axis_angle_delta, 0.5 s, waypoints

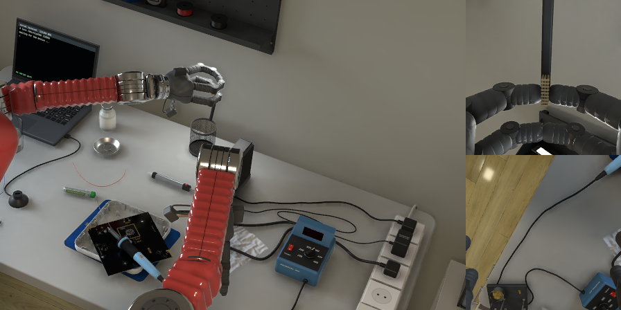R 541 63 236, 0 0 -100, 0 100 0, 126, tips 18 -74 147, 18 74 147, -18 74 147, -18 -74 147. L 634 657 213, 96 26 -14, -26 97 0, 2, tips 18 10 130, 18 -8 130, -18 -6 129, -18 5 129. Camera 360 -904 1351, 15 74 -65, 99 -13 9

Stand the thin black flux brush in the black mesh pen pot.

right position: -0.1 0.0 0.0
left position: 0.0 0.3 -5.0; rotation: -0.66 0.71 0.25 0.1; gripper: 0.0; thumb: 0.0 -0.9 -0.6; index: 0.0 1.2 -0.7; middle: 0.0 1.0 -0.6; ring: 0.0 -0.9 -0.6
